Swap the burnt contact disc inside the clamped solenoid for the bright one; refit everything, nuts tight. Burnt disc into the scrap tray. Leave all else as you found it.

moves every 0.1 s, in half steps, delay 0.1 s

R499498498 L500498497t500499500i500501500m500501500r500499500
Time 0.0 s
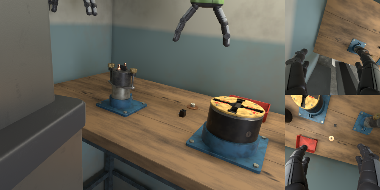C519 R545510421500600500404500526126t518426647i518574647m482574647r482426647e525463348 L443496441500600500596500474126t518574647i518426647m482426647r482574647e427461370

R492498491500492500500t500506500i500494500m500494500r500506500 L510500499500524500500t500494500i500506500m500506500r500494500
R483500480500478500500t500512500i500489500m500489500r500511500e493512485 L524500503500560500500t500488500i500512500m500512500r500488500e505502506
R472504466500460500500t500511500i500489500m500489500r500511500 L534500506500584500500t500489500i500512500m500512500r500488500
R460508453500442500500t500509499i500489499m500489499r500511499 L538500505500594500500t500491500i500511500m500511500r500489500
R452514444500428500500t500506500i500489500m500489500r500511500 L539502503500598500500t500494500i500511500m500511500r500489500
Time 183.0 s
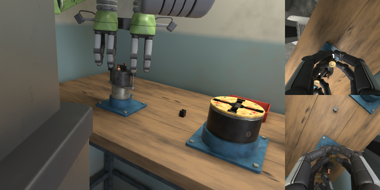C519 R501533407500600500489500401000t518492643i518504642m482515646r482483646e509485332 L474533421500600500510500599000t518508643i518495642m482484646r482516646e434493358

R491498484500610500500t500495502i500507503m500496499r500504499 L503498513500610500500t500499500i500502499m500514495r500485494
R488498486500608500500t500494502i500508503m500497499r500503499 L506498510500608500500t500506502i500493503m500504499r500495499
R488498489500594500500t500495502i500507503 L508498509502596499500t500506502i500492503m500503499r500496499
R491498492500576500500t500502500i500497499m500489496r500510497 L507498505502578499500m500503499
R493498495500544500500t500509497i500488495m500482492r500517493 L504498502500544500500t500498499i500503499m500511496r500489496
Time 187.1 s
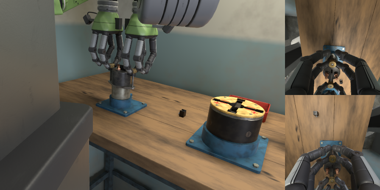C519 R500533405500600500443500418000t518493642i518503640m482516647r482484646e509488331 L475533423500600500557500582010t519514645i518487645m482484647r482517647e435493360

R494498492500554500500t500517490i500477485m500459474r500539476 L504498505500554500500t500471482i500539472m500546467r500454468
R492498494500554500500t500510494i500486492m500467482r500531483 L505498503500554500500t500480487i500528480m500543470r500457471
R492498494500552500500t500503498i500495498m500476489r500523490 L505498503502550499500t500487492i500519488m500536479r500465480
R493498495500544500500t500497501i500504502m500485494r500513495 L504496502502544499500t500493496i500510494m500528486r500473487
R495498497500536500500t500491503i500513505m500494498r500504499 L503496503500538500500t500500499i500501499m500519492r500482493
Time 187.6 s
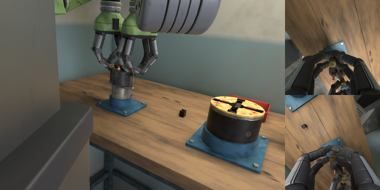C519 R498533404500600500411500454000t518492642i518503640m482516647r482484646e509490330 L477533424500600500589500546000t519506642i518496640m482485646r482515646e436492362

R496498498500522500500t500491503m500494498 L501498504500522500500t500507502i500492503m500509497r500492497
Rt500499500i500501500m500486494r500513495 Lt500509503i500488505m500505499r500496499
Rt500517492i500477488m500467483r500531484 Lm500506498
Rt500530483i500462473m500454468r500545469 Lt500492497i500511495m500524490r500479491
Rt500525485i500467476m500453467r500545468 Lt500476487i500532480m500540476r500462477
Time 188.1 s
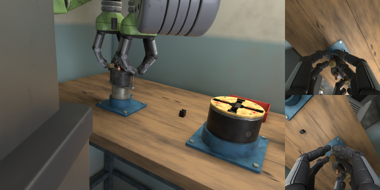C519 R498533404500600500406500467000t518492641i518503640m482516646r482484646e509491330 L477533424500600500594500533014t519515645i518485645m482483647r482517646e437491362

Rt500517490i500478485m500459474r500540475 Lt500471482i500540471m500547466r500455468
R500498500500498500500t500512493i500483489m500463478r500535479 L499498498502496499500t500481488i500526480m500542472r500459474
R500498500500492500500t500500499i500499499m500480490r500520491 L496498498502490499500t500497498i500508496m500524488r500477489
R504498502500466500500t500486504i500517506m500499499r500501499 L495498497500466500500t499513504i500486506m500502499r500498499
R508498504500432500500t500482504i500522507m500505500r500495500 L489498493500434500500t499519505i500478507m500494500r500505501
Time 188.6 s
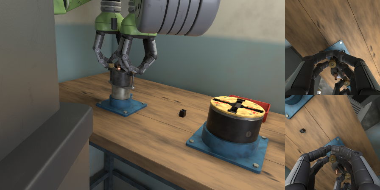C519 R498533404500600500408500461000t518491642i518504640m482516646r482484646e509491330 L477533424500600500592500540000t519507641i518496640m482485647r482516646e436492362

R509498508500412500500t500486504i500519506m500505500r500494500e503480503 L487498490500412500500m500494500r500506501e493502498
R508500509500408500500t500494502i500510503m500505500r500495501e501478504 L488498489500406500500t500508502i500488503m500495500r500505501e495504494
R506500510502408499500t500500501i500502501m500502500r500497501 L491500487500406500500t500501501m500498500r500503500
R505498509502406499500r500500501 L493500482498406501500t500498500i500500501r500501500
R504498507500422500500t500502500i500499500m500499500r500501500 L496498485498422501500i500501500m500501500r500499500
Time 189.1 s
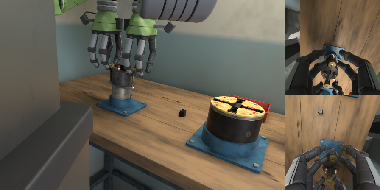C519 R500533407500600500467500406031t518476646i518523647m482522646r482478647e509486331 L474533422500600500533500594032t518524646i518476647m482478647r482522647e434493360

R502498506500446500500i500499500 L498498488500446500500i500502500r500499500
R498498504501470502500i500499500 L499498493500470500500t500499500
R497498500501488502500i500499500 L500498497500488500500
R499498498t500501500i500499500 Lt500499500i500501500
Ri500499500 L499500498
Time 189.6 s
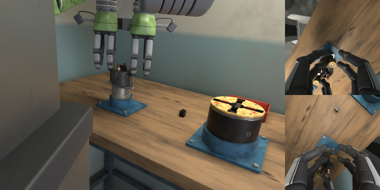C519 R501533408499600500503500400028t518478646i518522647m482521646r482479647e509484333 L474533420500600500497500600028t518522646i518478647m482479647r482521647e434493358

Ri500499500 Lt500499500i500501500
Rr500501500 Lt500500501r500499500
Rt500505500i500495500m500496500r500505500 Lt500495501i500505500m500505500r500494500
R500500497500504500500t500509500i500495500 L499498498500502500500t500491500i500505500
R500500497500508500500t500504500i500495500m500495500r500506500 L500498500500508500500t500494500i500506500m500505500r500494500
R499498496500510500500t500504500i500494500m500495500r500501500 L500498500500512500500t500495500i500506500m500505500r500499500
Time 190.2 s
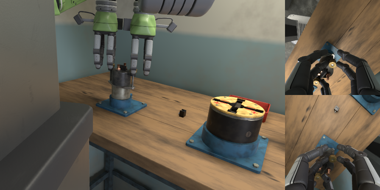C519 R501533408499600500501500400019t518483646i518518647m482518646r482482647e509484333 L474533420500600500498500600020t518517647i518481647m482482647r482518647e434493358

R499498496500516500500t500503499i500494498m500495498r500507498 L500498500500516500500t500499499i500502499m500503499r500496498
R500500494500522500500t500514494i500479490m500479490r500523489 L498498501500522500500t500491496i500512495m500514494r500484494
R498500494500526500500t500524487i500466479m500464479r500538478 L498498501500526500500t500483492i500523488m500526487r500472487
R498498494499526498500t500526484i500465475m500458472r500544470 L500498503500524500500t500478488i500531482m500535480r500463479
R498496494500520500500t500518489i500475483m500463477r500539476 L500498500502520499500t500482490i500526484m500537478r500461477
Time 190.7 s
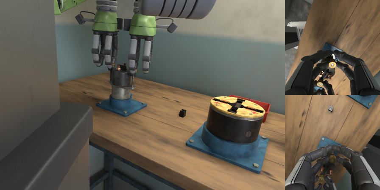C519 R501533407499600500484500401000t518493643i518504642m482516646r482484646e509485332 L474533421500600500516500599000t518506643i518494643m482484646r482516647e434493359

R499498496500514500500t500511494i500484491m500471485r500530484 L499498498502514499500t500490494i500516491m500529485r500470484
R499498496500510500500t500504497i500493496m500479491r500522490 L499498498500512500500t500497498i500506497m500520492r500480491
R499496496502512499500t500497500i500503501m500489496r500512495 L499496498500512500500t500504500i500496501m500510496r500489496
R498498494500522500500t500492502i500511504m500497499r500504499 L500498500500520500500t500507502i500491503m500504499r500495498
R496498493500532500500 L501498502500532500500i500491503r500494498
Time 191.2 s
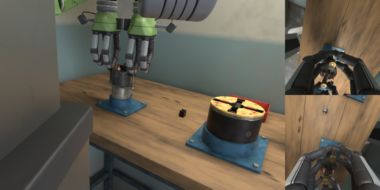C519 R501533407500600500470500405000t518492643i518504642m482516646r482484646e509486331 L474533421500600500530500595000t518507643i518495642m482484646r482516647e434493359

R496498493500542500500t500502499i500498499m500487495r500515494 L501498504500544500500t500498499i500502499m500513495r500485494
R495498491500550500500t500518491i500476486m500468484r500532483 L502498506500552500500t500483492i500522488m500530485r500468484
R492498491500554500500t500529482i500461471m500455469r500545468 L504498505500554500500t500472483i500537474m500544470r500455469
R492498491500556500500t500523485i500469476m500455469r500545468 L504498505502554499500t500476484i500533475m500545467r500454466
R492498494500554500500t500516490i500478485m500462477r500538476 L503498503502554499500t500484489i500524484m500539476r500461475
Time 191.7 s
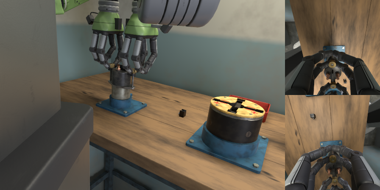C519 R500533405500600500434500424000t518494642i518504640m482516646r482485646e509488330 L475533423499600500566501575000t518505642i518495641m482484646r482515646e435492361

R492498494500552500500t500509495i500486493m500470485r500531484 L503496503500552500500t500491494i500515491m500531484r500469484
R492498496500548500500t500502498i500495498m500479491r500522490 L503496503500548500500t500497498i500506497m500522490r500478490
R492498499500542500500t500496501i500504502m500489496r500512495 L501498504500542500500t500504501i500497501m500512495r500487495
R491498502500528500500t500490503i500513505m500497499r500504499 L500498506502530499500t500509503i500488504m500504499r500496499
R494498505500512500500 Li500489504
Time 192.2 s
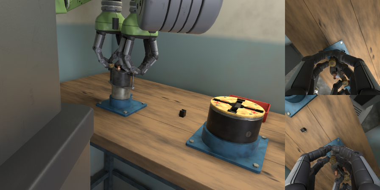C519 R499533403500600500408500462000t518492642i518504641m482516646r482485646e509490329 L477533424499600500592500539000t518507642i518495641m482484646r482515646e436491362

R497498503t500501500i500499500m500486495r500514495 Lt500498499i500502499m500515494r500485494
Rt500519491i500475485m500468483r500532482 Lt500482491i500525486m500533482r500467482
Rt500530482i500460471m500455469r500545468 Lt500470482i500540472m500546468r500454467
R499498498500500500500t500524485i500468476m500455469r500545468 Lt500477485i500532477m500545468r500454467
R497498500t500520487i500472480 Lt501479486i500528479m500545468
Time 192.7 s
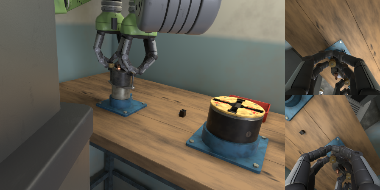C519 R498533403500600500406500467000t518494641i518503640m482516646r482485646e509490330 L477533424500600500594500533000t518506641i518496640m482485646r482515646e436491362

Ri500473480r500544469 Lt501480486
Rt500519487i500474480 Lt500481486i500527479
Rt500518487 Lt500482486i500526479
Rt500514489i500479484m500460474r500541473 Lt500486489i500522484m500541473r500458472
R497498503502498499500t500500498i500496497m500476488r500524488 Lt500500498i500504497m500525488r500475487
Rt500483504i500518506m500499499r500501499 Lt500517504i500482506m500502498r500498498
Rt500477506i500527508m500507501r500492501 Lt500523506i500473509m500493501r500508501
R498488501t500481506i500524508m500508501r500491501 L497492500t500519505i500476507m500492500r500509500
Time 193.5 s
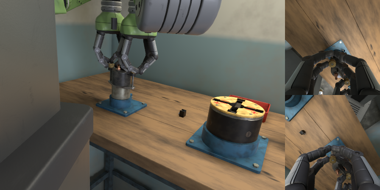C519 R498533403500600500405500467000t518490640i518505640m482516646r482485646e509490330 L477533424500600501594500533000t518510641i518495640m482484646r482516646e436492362

R498470501t500492503i500512504m500508501r500491501 L497480500t500508503i500488503m500492501r500508501
R508452501t500500501i500502501m500503501r500496501 L496466501t500500501i500498500m500496500r500504500
R527434504t500503500r500499500e503454510 L493454504t500498500i500501500m500499500r500501500e502494506
R553440510i500498499m500499500r500501500 L485452513t500498500i500502500m500501500r500499500
R584464518t500502500 L475456526498500501500t500498500i500502500
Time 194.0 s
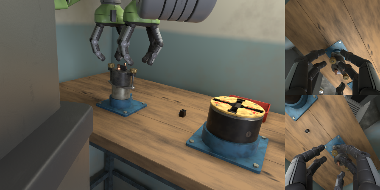C519 R501523405500600500406500467038t518473646i518527647m482524647r482476647e509484331 L476527425500600501594499533038t518527646i518473647m482476646r482524647e437490363

R602488524i500498500r500501500e520462520 L467466536t500498500i500502500e499478517
R606498526500500500500t500501500 L460478539
R598500522t500501500 L458488541t500499500i500501500
R584500518t500501500i500499500 L463496537t500499500i500501500
R565498515 L469498529
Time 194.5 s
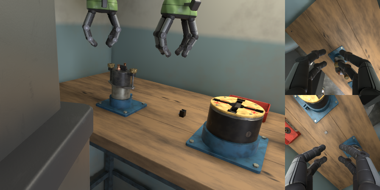C519 R526519411499600500406499467033t518475646i518525647m482523647r482477647e515476337 L468519435500600500594500533033t518525646i518475647m482477646r482523647e435484371

R549498511t500501501i500498500 L477496519i500501500
R528498505 L485496513t500499501i500501500
R510498499t500501500
Lt500499500
hold
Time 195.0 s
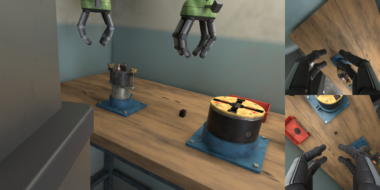C519 R538519413499600500406499467030t518476647i518523647m482523647r482477647e518475341 L463519441500600500594500533031t518523647i518477647m482477646r482523647e434483374

hold
L497498497
hold
hold
hold
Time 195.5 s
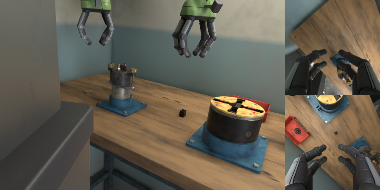C519 R538519413500600500406500467030t518477647i518523647m482523647r482477647e518476341 L462519441500600500594500533030t518523646i518477647m482477646r482523647e434483374

hold
hold
hold
hold
hold
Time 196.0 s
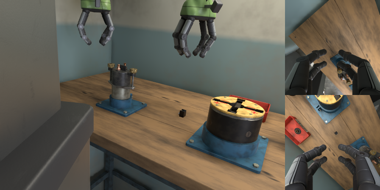C519 R538519413500600500406500467030t518477647i518523647m482523647r482477647e518476341 L462519441500600500594500533030t518523646i518477647m482477646r482523647e434483374

done
